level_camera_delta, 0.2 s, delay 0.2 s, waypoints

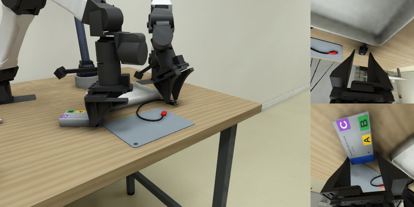R -155 245 571, 1 100 0, 2 0 100, 75. L 52 245 720, 36 88 -31, 66 0 75, 40. Camera 263, 0 34 94, 100 -1 0

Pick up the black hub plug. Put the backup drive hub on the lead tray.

R500504499500500500500 L500504500500500500501
